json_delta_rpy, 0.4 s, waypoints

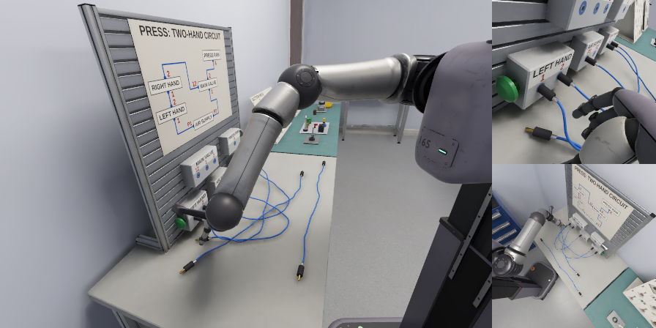R 584 -68 72, 47 -10 -88, -20 -98 0, 45, tips 13 0 105, 13 79 105, 6 37 63, -8 34 55. Base. Camera 437 380 479, 6 -90 -44, -100 -3 -8

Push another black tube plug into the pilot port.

{"arm": {"position": {"x": 14.2, "y": 6.1, "z": -15.4}, "rotation": {"roll": -0.2, "pitch": -1.0, "yaw": 1.0}, "thumb": {"thumb_x": 0.0, "thumb_y": 0.1, "thumb_z": 0.0}, "index": {"index_x": 0.0, "index_y": 0.2, "index_z": 0.0}, "ring": {"ring_x": 0.0, "ring_y": -0.4, "ring_z": 0.0}}}
